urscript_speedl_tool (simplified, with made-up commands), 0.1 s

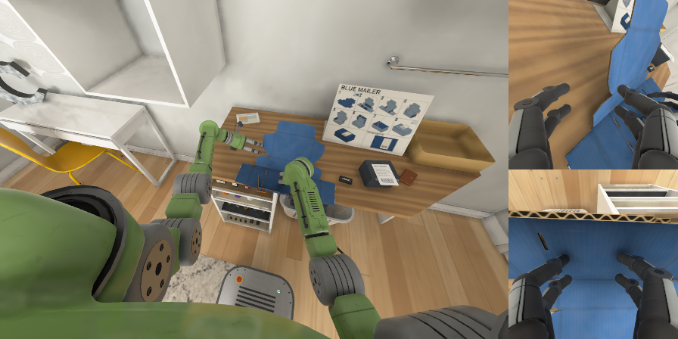R 158 697 438, 8 91 40, -97 -1 22, 69, tips 18 -42 146, 18 42 147, -18 43 147, -18 -43 147. L -13 636 615, 77 61 20, 53 -45 -72, 70, tips 18 43 147, 18 -43 147, -18 -43 147, -18 43 147. Base. Camera 722, -2 80 59, 100 3 0

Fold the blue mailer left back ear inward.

right: speedl(in_tool([0.000, 0.000, 0.000, 0.00, 0.00, 0.00]), a=5)
right: rq_move(73)
right: set_thumb([0.000, 0.000, 0.000])
right: set_index([0.000, 0.000, 0.000])
right: set_middle([0.000, 0.000, 0.000])
right: set_ring([0.000, 0.000, 0.000])
left: speedl(in_tool([-0.017, -0.001, -0.005, -0.02, -0.06, 0.20]), a=5)
left: rq_move(122)
left: set_thumb([0.000, -0.020, 0.006])
left: set_index([0.000, 0.032, 0.000])
left: set_middle([0.000, 0.026, 0.000])
left: set_ring([0.000, -0.028, 0.000])
set_base([0.000, 0.000, 0.00])
